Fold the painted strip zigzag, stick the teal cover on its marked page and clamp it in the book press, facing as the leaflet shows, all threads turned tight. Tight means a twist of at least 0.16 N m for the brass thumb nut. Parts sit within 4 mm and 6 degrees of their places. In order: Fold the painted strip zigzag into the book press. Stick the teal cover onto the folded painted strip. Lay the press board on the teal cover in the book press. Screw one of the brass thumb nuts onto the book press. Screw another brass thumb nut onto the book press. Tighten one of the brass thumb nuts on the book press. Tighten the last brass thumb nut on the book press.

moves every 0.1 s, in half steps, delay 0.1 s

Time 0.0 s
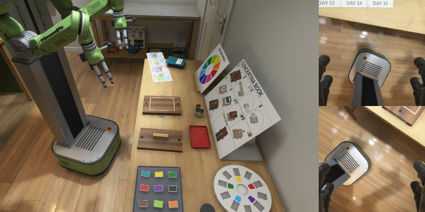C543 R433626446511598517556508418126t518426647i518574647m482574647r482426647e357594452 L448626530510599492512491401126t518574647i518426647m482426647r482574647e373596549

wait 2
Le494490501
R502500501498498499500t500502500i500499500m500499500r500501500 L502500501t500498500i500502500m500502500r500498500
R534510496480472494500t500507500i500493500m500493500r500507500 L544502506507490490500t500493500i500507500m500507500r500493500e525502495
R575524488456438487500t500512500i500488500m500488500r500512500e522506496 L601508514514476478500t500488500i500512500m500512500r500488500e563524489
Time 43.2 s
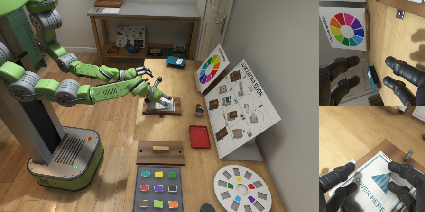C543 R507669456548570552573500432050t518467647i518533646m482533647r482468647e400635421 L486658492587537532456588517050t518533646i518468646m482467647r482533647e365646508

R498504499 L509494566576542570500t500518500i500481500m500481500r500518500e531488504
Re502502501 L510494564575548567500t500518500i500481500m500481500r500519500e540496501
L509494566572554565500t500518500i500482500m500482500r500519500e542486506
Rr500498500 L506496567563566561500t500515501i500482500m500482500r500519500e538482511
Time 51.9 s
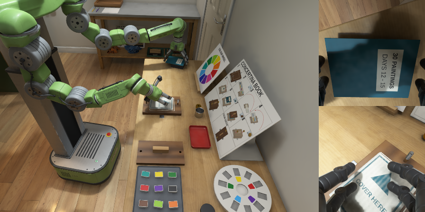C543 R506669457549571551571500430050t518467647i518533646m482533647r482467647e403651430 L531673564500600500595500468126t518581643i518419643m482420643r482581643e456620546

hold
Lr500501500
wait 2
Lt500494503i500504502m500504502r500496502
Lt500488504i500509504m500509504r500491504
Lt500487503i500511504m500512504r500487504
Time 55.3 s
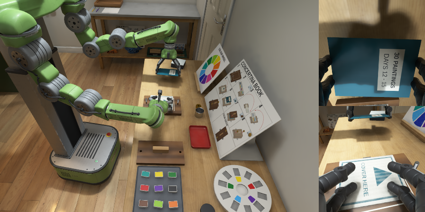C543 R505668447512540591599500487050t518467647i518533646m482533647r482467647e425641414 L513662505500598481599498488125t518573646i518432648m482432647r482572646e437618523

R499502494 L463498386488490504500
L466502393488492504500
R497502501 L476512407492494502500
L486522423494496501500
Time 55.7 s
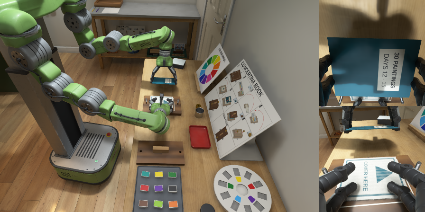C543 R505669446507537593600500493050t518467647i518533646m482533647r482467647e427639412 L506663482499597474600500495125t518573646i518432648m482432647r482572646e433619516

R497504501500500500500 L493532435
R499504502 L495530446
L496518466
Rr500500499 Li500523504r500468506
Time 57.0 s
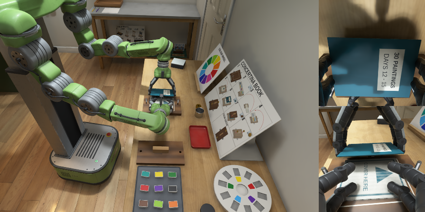C543 R505669446507537593600500493050t518467647i518533646m482533647r482466646e427639412 L505669469499596473600500496125t518573646i518432648m482432647r482572646e434622512

hold
R501502496500498500500r500502501 Lt500485504i500522504m500523504r500467506
R504502491500496500500
hold
L497500501
hold
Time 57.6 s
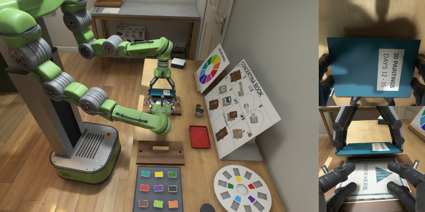C543 R506669444505537593600500494050t518467647i518533646m482532647r482466647e430638411 L505669469499596473600500496125t518572646i518431647m482431647r482572646e434622512

R497502501m500501500
Rr500503499
hold
L498500499
L499504487504500501500
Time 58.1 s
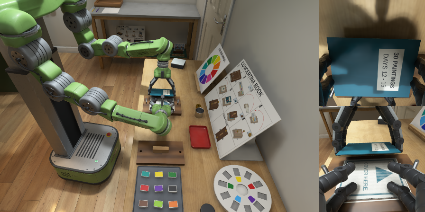C543 R506669444505537593600500494050t518467647i518533646m482533646r482467647e430638411 L505669469499596473600500496125t518572646i518431647m482431647r482572646e434622512

L499506473508500498500
L497508464510500499500
L498508463510500499500
L497506464
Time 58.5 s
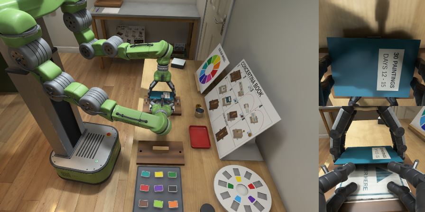C543 R506669444505537593600500494050t518467647i518533646m482533646r482467647e430638411 L505671462499598479600500496125t518572646i518431647m482431647r482572646e436621507

L497500464
L496498471496498499500
L498496474491498499500
L498500477488500499500
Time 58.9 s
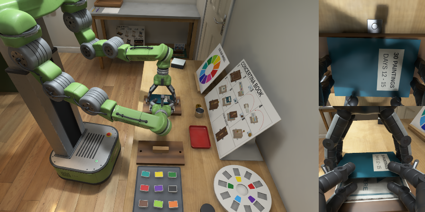C543 R506669444505537593600500494050t518467647i518533646m482533646r482467647e430638411 L505671456499597478600500497125t518572646i518431647m482431647r482572646e437620504

L497498479488500499500
R497496501 L499498487493500500500
R497492498 L499498497496500499500
R497490486r500501500 L499498502
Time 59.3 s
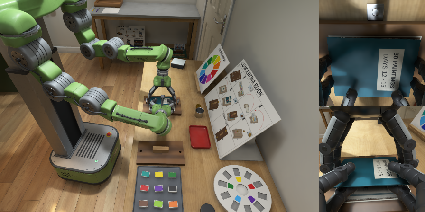C543 R506669444505537593600500494050t518467647i518533646m482533646r482469646e429637411 L505671452499596472600500497125t518572646i518431647m482431647r482572646e437621504

R497490472r500499500 L496496502496500499500
R496492463r500498500
R496496463
R497496476 L499500502507500500500
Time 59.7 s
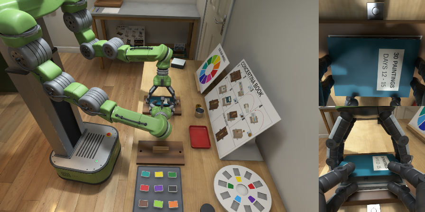C543 R505668437505537593600500494050t518467647i518533646m482533646r482468646e431635407 L505671452499596470600500497125t518572646i518431647m482431647r482572646e436622505

R497494491 L500504500516500501500
R498494499 L499506497520500499500
L498504496521500497500
R497494501 L497504498523500498500
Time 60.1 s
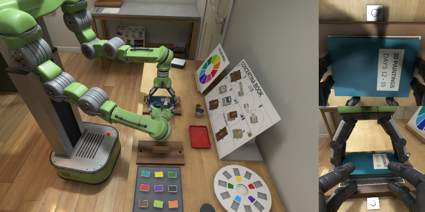C543 R506667435505537593600500494050t518467647i518533646m482533646r482467646e431634407 L505672452500599483600500497125t518572646i518431647m482431647r482572646e438619500

L497506498522500500500
R497494501 L498506499520500499500
L497506498520500499500
L497504501513500499500
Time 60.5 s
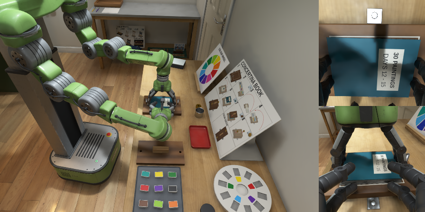C543 R505666435505537593600500494050t518467647i518533646m482533646r482467646e431633407 L505673452499600498600500497125t518572646i518431647m482431647r482571646e440616495

hold
hold
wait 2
R498496503
R498496506
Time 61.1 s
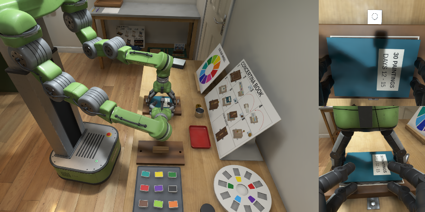C543 R505666435505537593600500494050t518467647i518533646m482533646r482467646e431633407 L505674451500600500600500497125t518572646i518431647m482431647r482571646e440616494

hold
Lt500485504i500522504m500525504
hold
hold
Lt500492502i500512503m500514503r500483504
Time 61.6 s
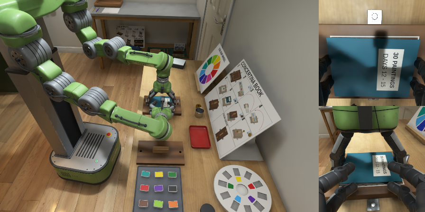C543 R505666436505537593600500494050t518467647i518533646m482533646r482467646e431633407 L505674451500600500600500497125t518572647i518431647m482431647r482571647e440616494

Lt500499500i500501500m500501500r500499500
Lt500501500i500499500m500499500r500501500
Lt500502500r500502500
Lt500502500i500499501m500499501r500502500
Lt500502500i500498501m500498501r500502500
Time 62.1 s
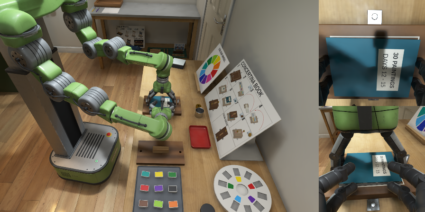C543 R505666436505537593600500494050t518467647i518533646m482533646r482467646e431633407 L505674452500600500600500497126t518574646i518428647m482429646r482574646e440616494

Lt500507496i500492496m500491496r500507496
Lt500507496i500490495m500489495r500507496
Lt500505497i500490494m500490494r500505497
Lt500501499i500495497m500496498r500502499
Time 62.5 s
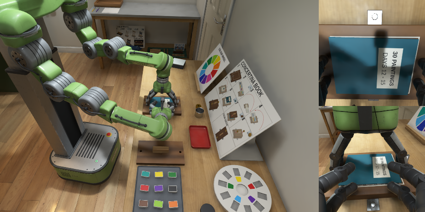C543 R506666436505537593600500494050t518467647i518533646m482533646r482467646e431633407 L505674452500600500600500497126t518581643i518420644m482420643r482580643e440616494

R496498502 Li500500499m500501500
Li500502501
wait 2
R498498506 L497488501
R497498515 L497468501e505492496
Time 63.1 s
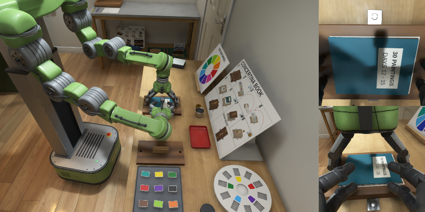C543 R505666436505537593600500494050t518467647i518533646m482533646r482467646e431634407 L505674452500600500600500497126t518581642i518419643m482419642r482581642e440616494

R496496521 L499450502e507488497
R496496524500502500500 L498444503e507486497
R497496527497506501500 L498448521e506492506
R497498534489512502500 L498460557e501508524
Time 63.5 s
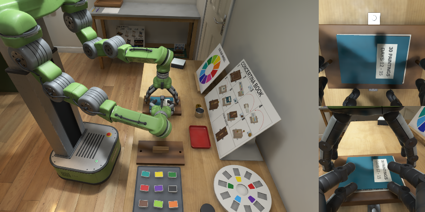C543 R505666439506537593600500493050t518467647i518533646m482533646r482467646e429636410 L505664452500600500600500497126t518581642i518419643m482419642r482581642e441614494

R498498542482516502500 L502468588e497512541
R499496545482520502500 L501468599
R498498542484516502500 L501474582
R498502535 L500488543
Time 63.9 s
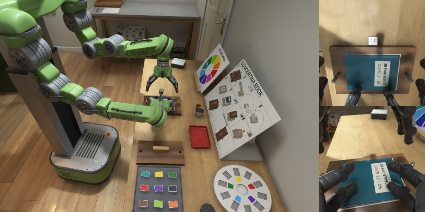C543 R506666447516548586598500482050t518467647i518533646m482533646r482467646e421642417 L505657468501600499600499497126t518581642i518419643m482419642r482581642e438615504

R499506526498502499500
R500510514 L500500500
R499510509
R497508505
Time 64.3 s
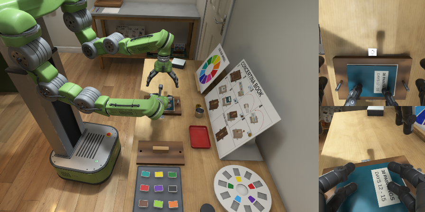C543 R506668452518550585598500480050t518467647i518533646m482533646r482467646e420643419 L506656471500600500600500497126t518581642i518419643m482419642r482581642e439614504

R496508502
R497508501
R499510502
R499514502
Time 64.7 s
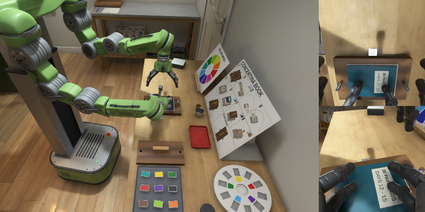C543 R506669452518549585598500480050t518467647i518533646m482533646r482467646e420644419 L505656472500600500600500497126t518581642i518419643m482419642r482581642e439614504

R497516501r500500501
hold
hold
hold
hold
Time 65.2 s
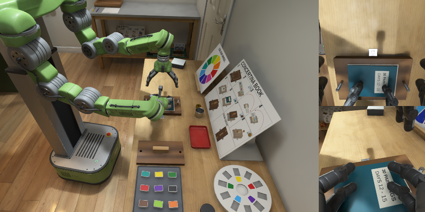C543 R506669452518549585598500480050t518467647i518533646m482533646r482467646e420644419 L506656472500600500600500497126t518581642i518419643m482419642r482581642e439614504

L500500500
hold
L500500500
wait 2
R496504502
R497494501m500500501r500501502
R498484492501496498500
R498480482506492499500
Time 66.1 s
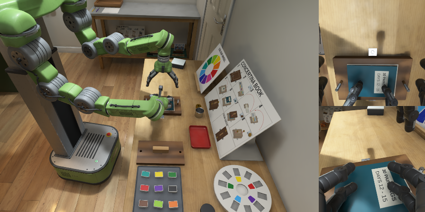C543 R506668452517550585598500480050t518467647i518533646m482533647r482467647e421643418 L506657471500600500600500497126t518581642i518419643m482419642r482581642e439614504

R495482468508486498500r500500499
R496490463511484498500m500500499
R497494472
R498498489503496499500
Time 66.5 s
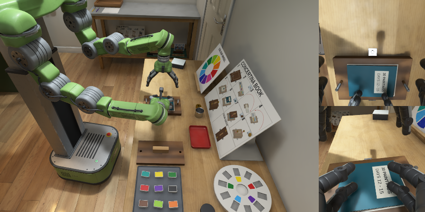C543 R505665446510544589599500489050t518467647i518533646m482533647r482468647e426638413 L506656471500600500600500497126t518581642i518419643m482419642r482581642e439614504

R497498501
hold
hold
Lt500499501i500501501m500501501r500498501
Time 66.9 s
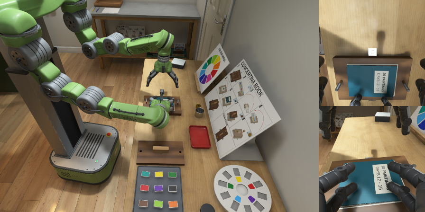C543 R505665445509543590599500490050t518467647i518533646m482533646r482467647e426638413 L506656472500600500600500497126t518581642i518419643m482419642r482581642e439614504

Lt500497502i500503502m500503502r500496502
Lt500494503i500505503m500506503r500494503
Lt500494503i500506503m500506503r500494503
Lt500496503r500496503
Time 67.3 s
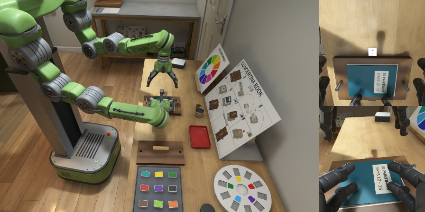C543 R505665445509543590599500490050t518467647i518533646m482533646r482467647e426638413 L506656471500600500600500497126t518576645i518423645m482424645r482576645e439614504

hold
Lm500501501
hold
hold
R497504501
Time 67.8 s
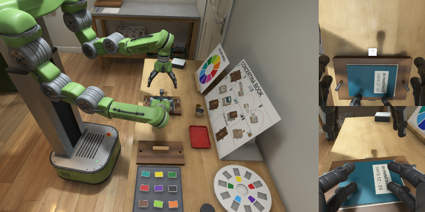C543 R505665445509543590599500490050t518467647i518533646m482533646r482467647e426638413 L506656471500600500600500497126t518574647i518426646m482426646r482574647e439614504

R497510501500498500500
R497512501
R497510501498498499500
R497512501498498499500
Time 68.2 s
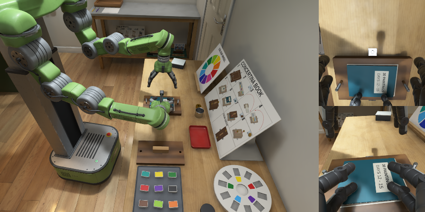C543 R505667445508543590600500491050t518467647i518533646m482533646r482467647e426638413 L506656471500600500600500497126t518574647i518426646m482426647r482574647e439614504

R497510501500498500500
R497506501
hold
hold
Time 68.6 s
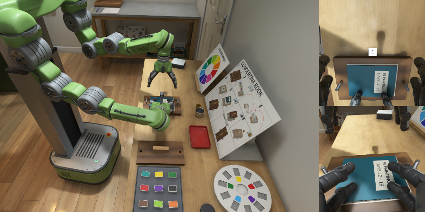C543 R505669445507543590600500492050t518467647i518533646m482533646r482467647e427638413 L506656472500600500600500497126t518574647i518426646m482426647r482574647e439614504

R502504501498498499500
R506504499
R503504499500498500500
R500504500
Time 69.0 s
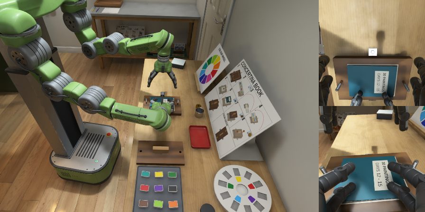C543 R506669445506543590600500493050t518467647i518533646m482533646r482464647e429637412 L506656472500600500600500497126t518574647i518426646m482426647r482574647e439614504

hold
Rr500504499
hold
Rr500505499
R497500501t500503500i500498500m500498500
R498490499t500505500i500495500m500496500r500505500
R498476492r500505500
